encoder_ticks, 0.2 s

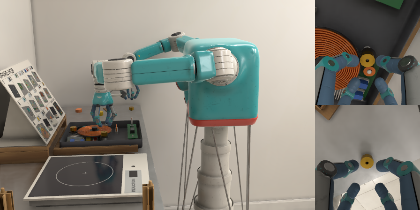R joints 55 92 -68 97 -84 72 -5, 409 -521 876, -1 0 -100, -93 -38 1, 38, tips 0 -26 123, 25 0 123, 0 25 123, -25 0 123. L joints 84 31 -75 90 -93 86 -124, 458 62 901, -1 0 -100, -94 33 1, 36, tips 0 25 123, 25 0 123, 0 -25 123, -24 0 123. Torso joints 422. Base. Camera 214 1383 1296, 2 -97 -24, -100 -2 0
2672,3091,1272,3147,1092,2868,1993,38,0,-26,123,25,0,123,0,25,123,-25,0,123,3003,2403,1191,3070,990,3031,632,36,0,25,123,25,0,123,0,-25,123,-24,0,123,422,0,0,2048

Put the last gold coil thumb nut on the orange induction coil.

2678,3078,1223,3148,1079,2825,1919,38,0,-26,123,25,0,123,0,25,123,-25,0,123,3004,2404,1192,3071,990,3032,632,36,0,24,123,25,0,123,0,-25,123,-25,0,123,421,0,0,2048
